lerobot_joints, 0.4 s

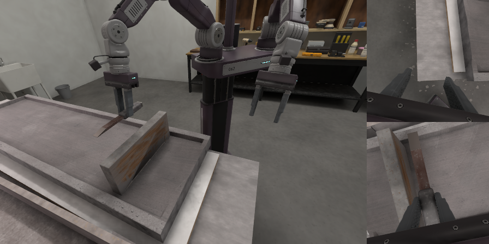R joints 69 44 82 5 44 -25, 255 -640 245, 12 -13 -98, -73 -68 1, 31. L joints -39 50 80 19 27 -36, 472 -195 223, 22 -36 -91, -86 -51 0, 70. Torso joints 894. Camera 832 -608 540, -79 26 -56, 35 93 -7
{"right_j1.pos": 68.6, "right_j2.pos": 43.8, "right_j3.pos": 82.2, "right_j4.pos": 4.9, "right_j5.pos": 44.3, "right_j6.pos": -24.9, "right_grip.pos": 28, "left_j1.pos": -38.8, "left_j2.pos": 50.2, "left_j3.pos": 80.3, "left_j4.pos": 19.0, "left_j5.pos": 27.2, "left_j6.pos": -36.0, "left_grip.pos": 64, "t1.pos": 894.2}

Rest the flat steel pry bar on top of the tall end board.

{"right_j1.pos": 60.1, "right_j2.pos": 41.2, "right_j3.pos": 90.3, "right_j4.pos": 3.8, "right_j5.pos": 38.8, "right_j6.pos": -16.7, "right_grip.pos": 0, "left_j1.pos": -38.9, "left_j2.pos": 50.1, "left_j3.pos": 80.4, "left_j4.pos": 18.9, "left_j5.pos": 27.0, "left_j6.pos": -36.0, "left_grip.pos": 64, "t1.pos": 894.3}
